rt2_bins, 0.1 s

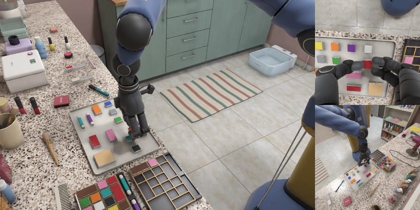R 605 -564 52, -3 -3 -100, 25 97 -3, 18, tips 0 -21 159, 15 20 160, -15 20 160. Base. Camera 966 -56 667, -53 -56 -64, -73 68 0

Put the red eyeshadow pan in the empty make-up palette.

0 128 146 128 127 131 128 249 128 128 128 128 128 128 128 128 128 128 128 128
